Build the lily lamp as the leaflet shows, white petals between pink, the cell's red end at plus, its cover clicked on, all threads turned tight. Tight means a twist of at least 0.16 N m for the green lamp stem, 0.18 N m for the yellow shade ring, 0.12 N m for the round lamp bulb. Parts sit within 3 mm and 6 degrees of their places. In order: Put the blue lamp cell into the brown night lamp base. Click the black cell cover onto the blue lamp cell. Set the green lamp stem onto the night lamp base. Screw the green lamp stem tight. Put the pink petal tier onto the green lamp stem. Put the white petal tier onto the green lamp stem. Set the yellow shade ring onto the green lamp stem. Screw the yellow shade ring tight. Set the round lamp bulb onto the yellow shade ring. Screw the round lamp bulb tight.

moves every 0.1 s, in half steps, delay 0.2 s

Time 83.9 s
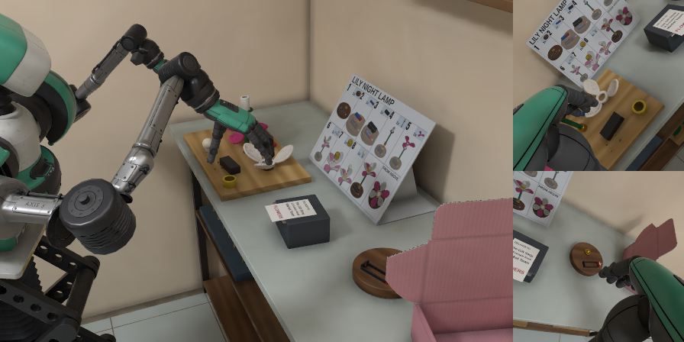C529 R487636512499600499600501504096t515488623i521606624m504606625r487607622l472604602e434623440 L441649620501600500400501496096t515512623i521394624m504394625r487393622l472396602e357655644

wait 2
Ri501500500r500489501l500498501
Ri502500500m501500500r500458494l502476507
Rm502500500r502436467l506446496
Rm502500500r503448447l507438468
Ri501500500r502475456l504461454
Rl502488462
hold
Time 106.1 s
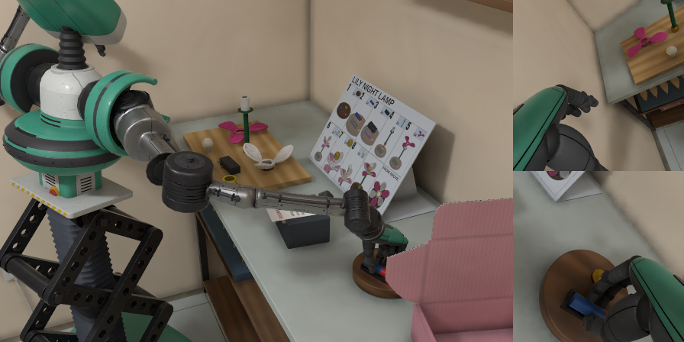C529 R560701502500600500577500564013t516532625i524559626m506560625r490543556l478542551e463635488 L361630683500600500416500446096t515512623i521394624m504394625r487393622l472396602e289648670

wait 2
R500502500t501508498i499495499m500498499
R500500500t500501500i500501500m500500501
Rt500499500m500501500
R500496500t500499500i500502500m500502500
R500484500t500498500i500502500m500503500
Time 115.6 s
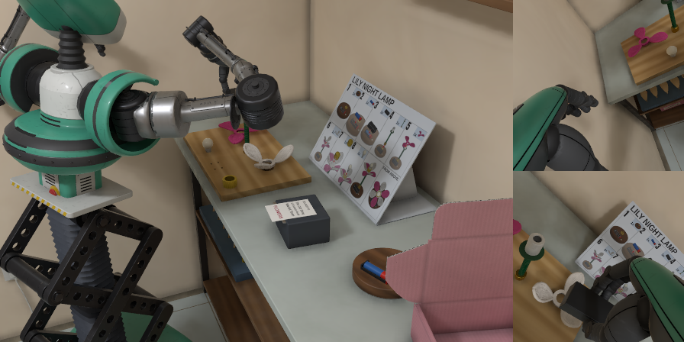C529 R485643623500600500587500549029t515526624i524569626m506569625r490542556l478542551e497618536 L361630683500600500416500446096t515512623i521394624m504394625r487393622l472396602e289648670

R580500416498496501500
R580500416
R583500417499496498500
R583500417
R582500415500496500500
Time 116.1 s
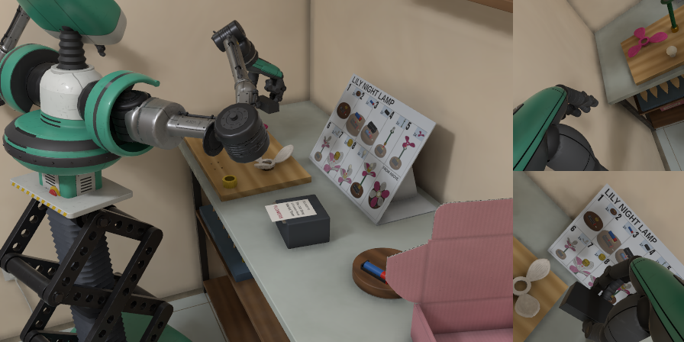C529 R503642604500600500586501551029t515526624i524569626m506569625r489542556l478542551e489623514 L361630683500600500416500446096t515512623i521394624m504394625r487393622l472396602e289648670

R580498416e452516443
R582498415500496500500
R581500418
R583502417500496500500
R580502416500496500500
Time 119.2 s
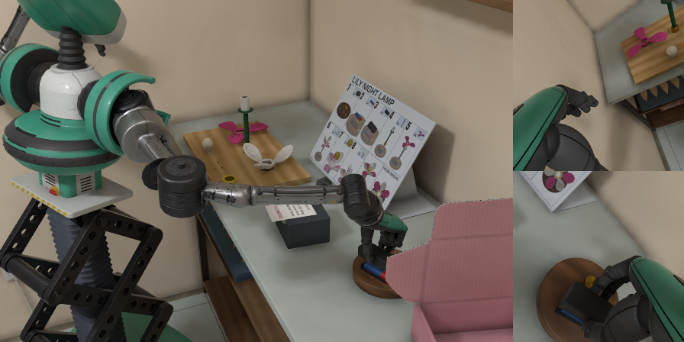C529 R559692503500600500577500564029t516526625i524569626m506569625r490543556l478542551e460637487 L361630683500600500416500446096t515512623i521394624m504394625r487393622l472396602e289648670

R501524497
R501522497
R500518500500498500500
R501512502
R503506503t500513497
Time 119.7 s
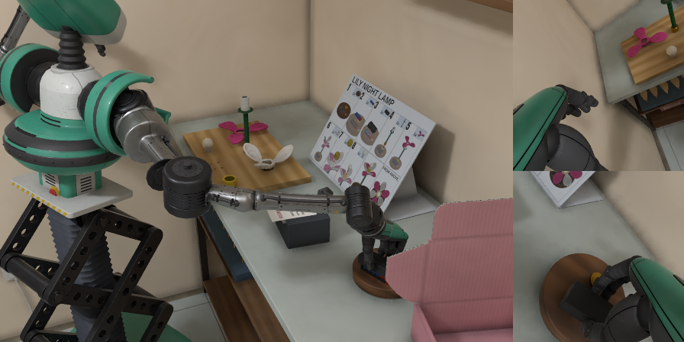C529 R560698502500600501574500567029t516526625i524569626m506569625r490543556l478542551e462639489 L361630683500600500416500446096t515512623i521394624m504394625r487393622l472396602e289648670

R504504499
hold
R499504496
R494502496
R493502498
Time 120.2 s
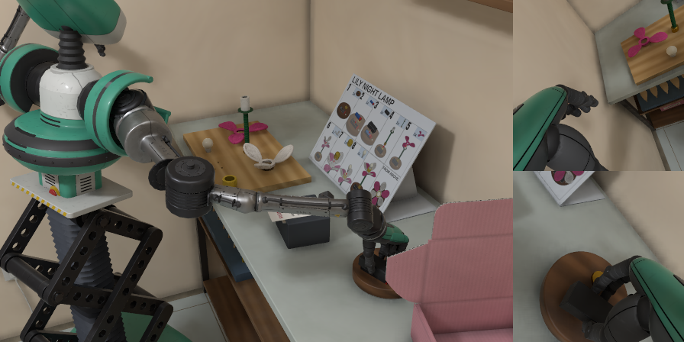C529 R560699502499600501573500568029t515526625i524569625m506569625r490543556l478542551e463639489 L361630683500600500416500446096t515512623i521394624m504394625r487393622l472396602e289648670

R494502502
R498504505500500500500
R500504506
R501506504
R503508501
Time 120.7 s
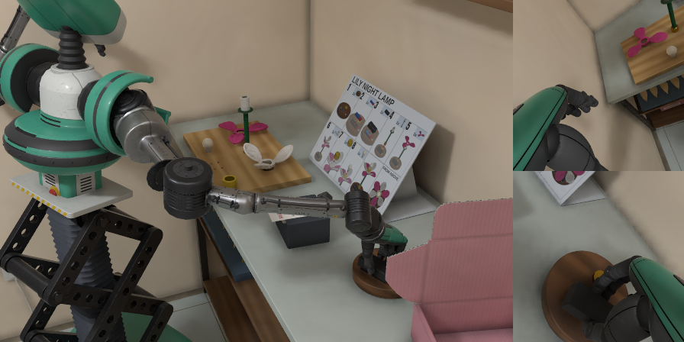C529 R560700502500600501574499568028t514526624i524569625m506569625r490543556l478542551e462639489 L361630683500600500416500446096t515512623i521394624m504394625r487393622l472396602e289648670

R501512502
R500516500t503513497i499493499m500496499
hold
hold
hold
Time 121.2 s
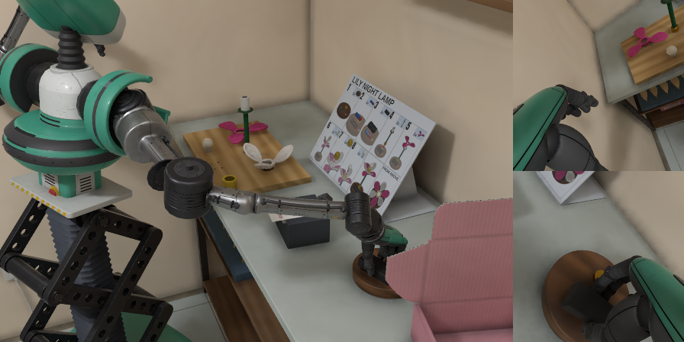C529 R560701502500600501574499568029t514525625i524568625m506568624r490543556l478542551e463640489 L361630683500600500416500446096t515512623i521394624m504394625r487393622l472396602e289648670

R500496500
R498484501
R501476502
R501476502
R499484503
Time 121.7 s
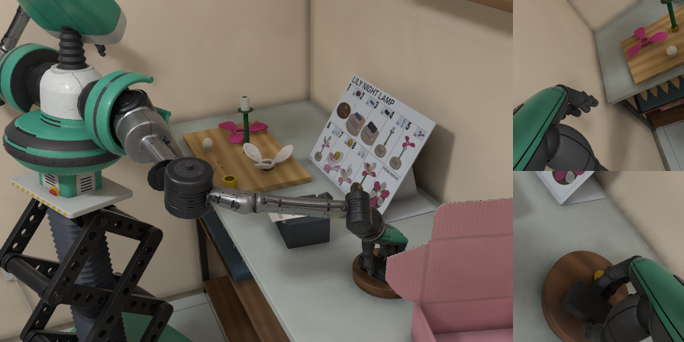C529 R560699502500600501573499568029t515525625i524569626m506569625r490543556l478542551e463639489 L361630683500600500416500446096t515512623i521394624m504394625r487393622l472396602e289648670

R498494501
hold
hold
hold
R501498502496502499500
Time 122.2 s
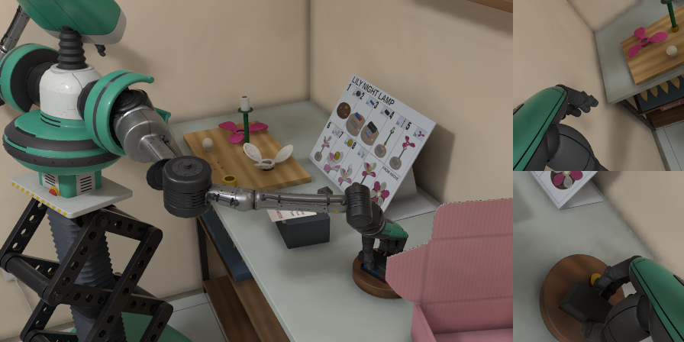C529 R560697502500600501573499568029t515525625i524569626m506569625r490543556l478542551e462638489 L361630683500600500416500446096t515512623i521394624m504394625r487393622l472396602e289648670

R501498502490502497500
R501502504486502497500
R501506504484502497500
R501512504489502498500
R500514500
R500514500
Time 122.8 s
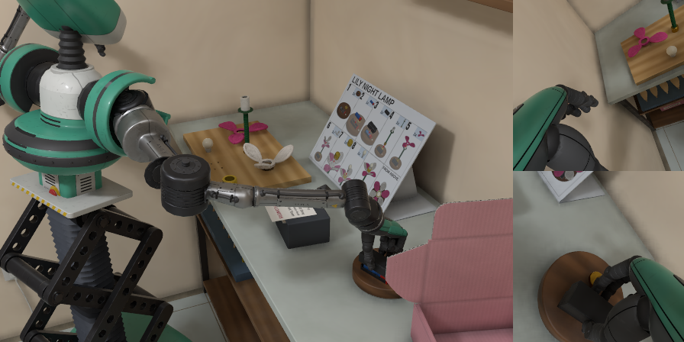C529 R560697503501600492575505566029t515525625i524569626m506569625r490543556l478542551e461636488 L361630683500600500416500446096t515512623i521394624m504394625r487393622l472396602e289648670

R503508501
R503504501
R501500497
R499500496
R496502495
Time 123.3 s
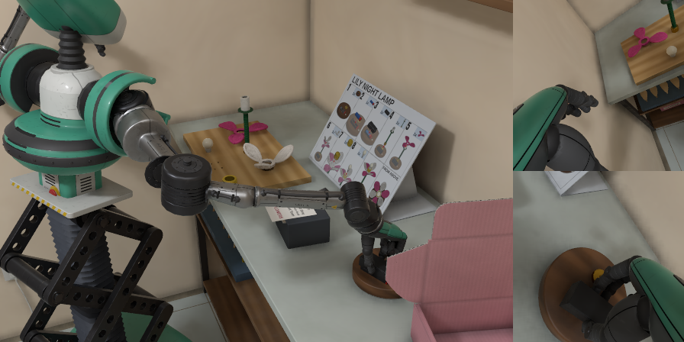C529 R560700503502600491575505566029t515525625i524569626m506569625r490543556l478542551e462637488 L361630683500600500416500446096t515512623i521394624m504394625r487393622l472396602e289648670

R496502499
R495502504
R498502505
R501502504
R503502501
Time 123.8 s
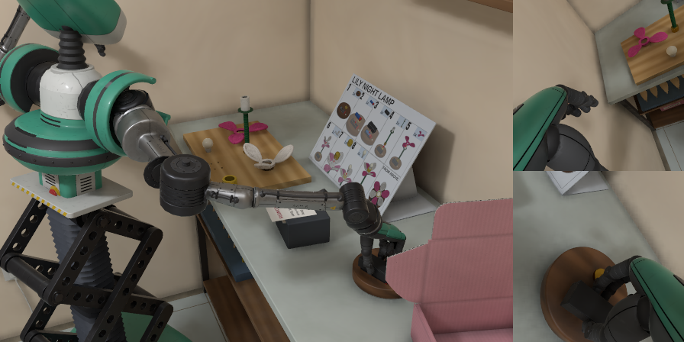C529 R560700503502600491575505566029t515525625i524569626m506569625r490543556l478542551e461637488 L361630683500600500416500446096t515512623i521394624m504394625r487393622l472396602e289648670

R504504499
R501508497
R499510498
hold
R500502500
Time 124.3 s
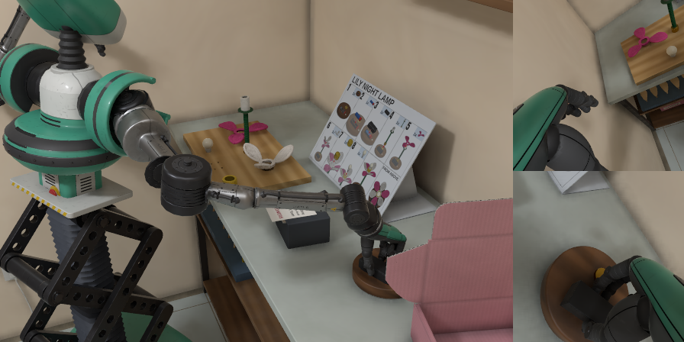C529 R560701503502600491575505566029t515525625i524569626m506569625r490543556l478542551e462637488 L361630683500600500416500446096t515512623i521394624m504394625r487393622l472396602e289648670

hold
hold
R500502500t502517495i499490497m500494498r500500501
R500504500t503530490i498483495m500488496l501499501
R500506500t505542480i497476491m499482492
R500508500t505542480m499482492
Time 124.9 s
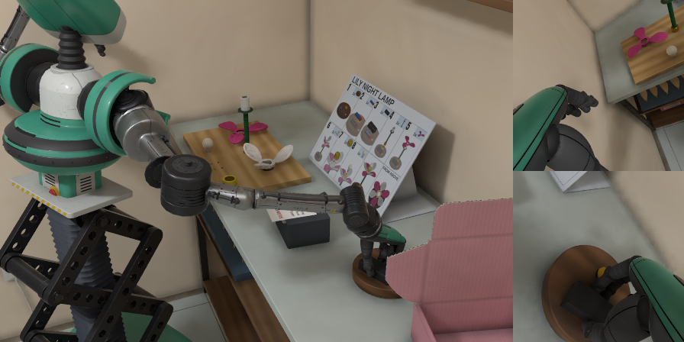C529 R560702503502600491575505566028t516526624i524569626m506569625r490543556l478542551e462637488 L361630683500600500416500446096t515512623i521394624m504394625r487393622l472396602e289648670

R500512500e501510502
R500516500r500500499l500500499
R499522498
R501526497
R501526497
R501526497
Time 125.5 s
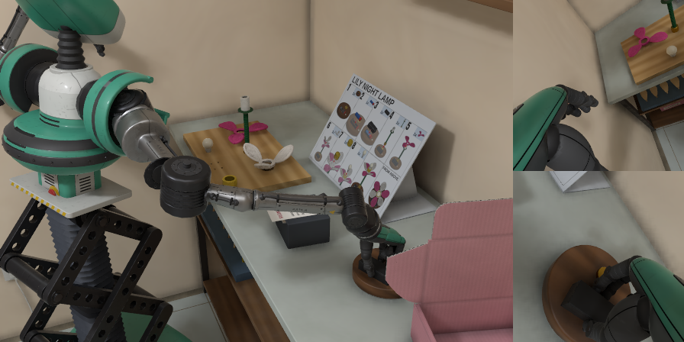C529 R560703503503600491575504566027t515527624i524568625m506568624r490543556l478541551e462638488 L360630683500600500416500446096t515512623i521394624m504394625r487393622l472396602e289648670

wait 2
R501518497
R501508496
R501502497
R501496497
R500494500
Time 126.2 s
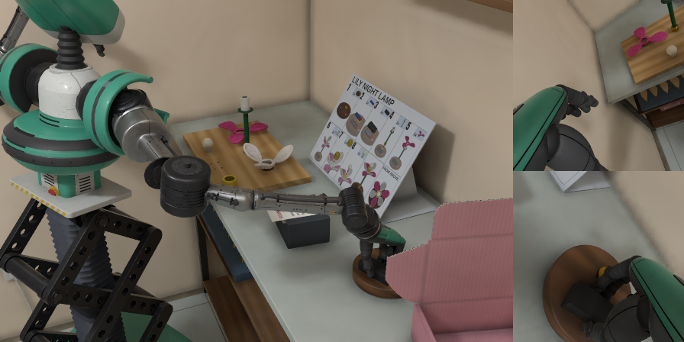C529 R560703503502600491575504566027t515526624i524568625m506567624r490543556l478541551e462638488 L360630683500600500416500446096t515512623i521394624m504394625r487393622l472396602e289648670

R500492500
hold
hold
hold
hold
R500496500t502525492i498487496m500489496
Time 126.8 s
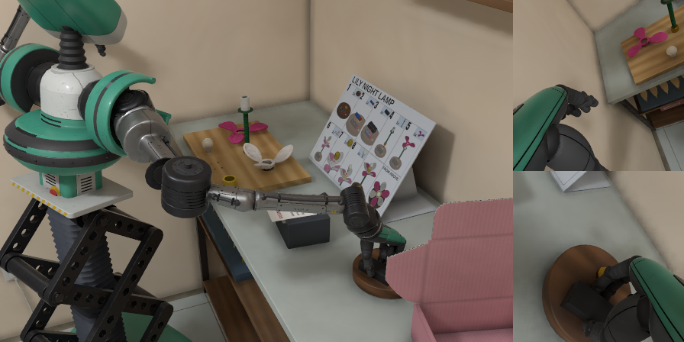C529 R560702503502600491575505566027t515526624i524568625m506568624r490543556l478541551e461638488 L361630683500600500416500446096t515512623i521394624m504394625r487393622l472396602e289648670

R500498500t500502500i500499500m500499500
Rt500499500i500501500m500501500
Rt500499500i500502500m500502500
R498486501t500499500i500502500m500502500
R498472501t500498500i500502500m500502500
R496456506t500492499i500506500m500507500r500498502l500499502
R492446513i500504500m500505501r500497504l501498505
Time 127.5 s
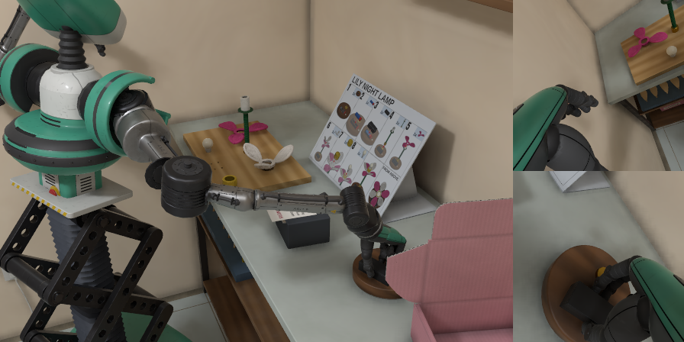C529 R560702503502600491575505566032t515523624i524571626m506570625r490543556l478541551e461638488 L361630683500600500416500446096t515512623i521394624m504394625r487393622l472396602e289648670

R483436536500498500500t500496500r500498506l500499504
R472430557501496502500m500500501
R465426572501494502500t500502501m500499500l500500502
R462426578501494502500r500500502e487492492
R463426579503494501500r500500502
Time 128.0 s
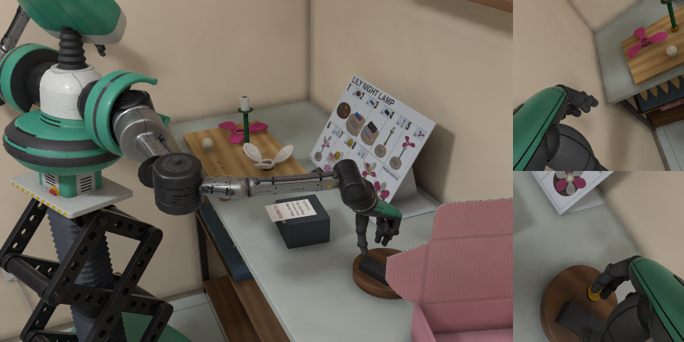C529 R557687509502600491574505567044t515517624i524575626m506576626r490540561l478540555e458635486 L361630683500600500416500446096t515512623i521394624m504394625r487393622l472396602e289648670

R463424579503494501500r500500502l501500502
R462426578r500500502
R463426579501494502500r500500502
R462428582503494501500l500500502
R462430582503494501500r500500501e518496508
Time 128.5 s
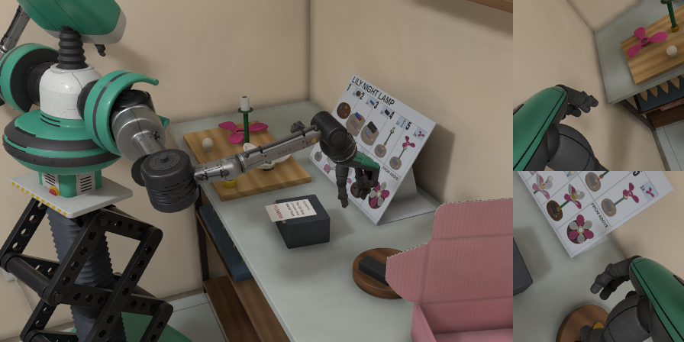C529 R548669529502600492571504571042t515518625i524575626m506575626r490540564l479540558e455632484 L361630683500600500416500446096t515512623i521394624m504394625r487393622l472396602e289648669

R459438587503494501500e523496511
R459446592503494501500e531496516
R456456597503492501500
R453470598501492502500
R451482601501492502500
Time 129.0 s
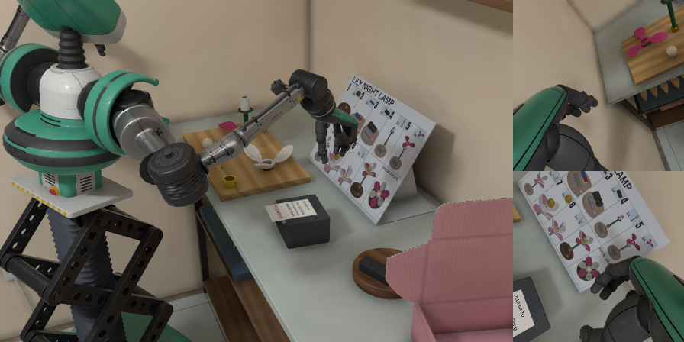C529 R537651553502600494566503575042t515518625i524575626m506575626r490540566l478540560e462630487 L361630683500600500416500446096t515512623i521394624m504394625r487393622l472396602e289648669

R452490602503494501500
R450498603503494501500
R450500603503492501500
R451500605502492499500
R451500605502492499500
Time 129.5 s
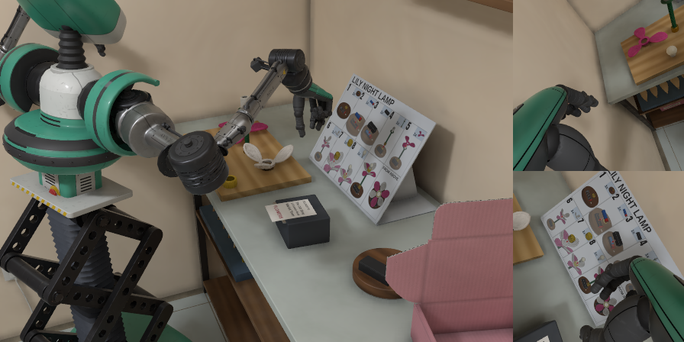C529 R526648576502600495562503578042t515518625i524575626m506575626r490540566l478540560e470627492 L361630683500600500416500446096t515512623i521394624m504394625r487393622l472396602e289648669

R451500605503492501500
R452500602503492501500
R452500602503494501500
R450498603503494501500
R450498603503492501500
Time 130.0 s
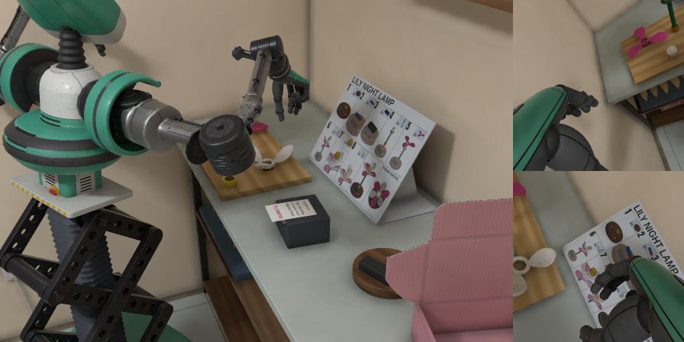C529 R514648603501600496556503583042t515518625i524575626m506575626r490540566l478540560e483624505 L361630683500600500416500446096t515512623i521394624m504394625r487393622l472396602e289648669

R451500605502492499500e544488586
R451500605504492499500
R452498602504494499500
R450500603503494501500
R450500603503492501500
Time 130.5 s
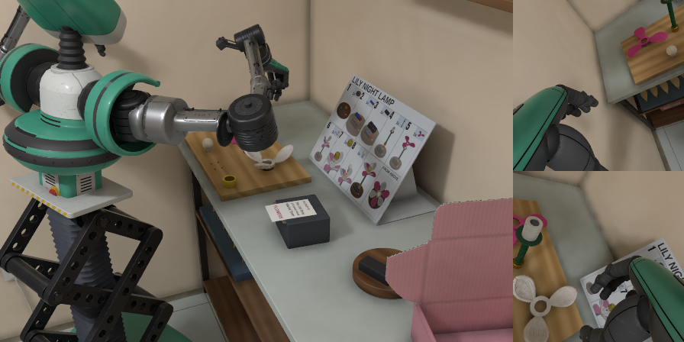C529 R502648629501600497551502586042t515518625i524575626m506575626r490540566l478540560e495622527 L361630683500600500416500446096t515512623i521394624m504394625r487393622l472396602e289648670

R450500603503492501500
R453502600503494501500e501490597
R456508590502494499500e495488587
R463512575504494499500
R478522546
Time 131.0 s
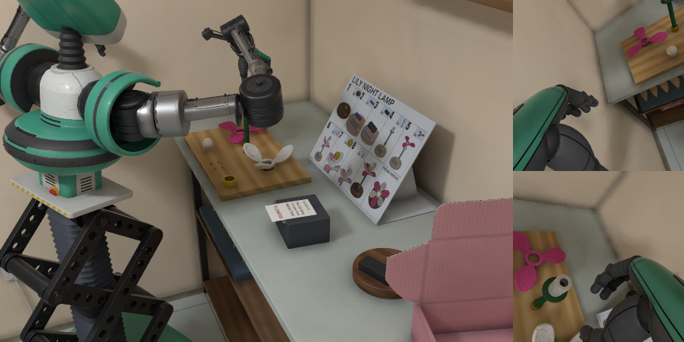C529 R490648655500600498546501589042t515518625i524575626m506575626r490540566l478540560e499620553 L361630683500600500416500446096t515512623i521394624m504394625r487393622l472396602e289648670

R492526518
R501520502
hold
hold
hold
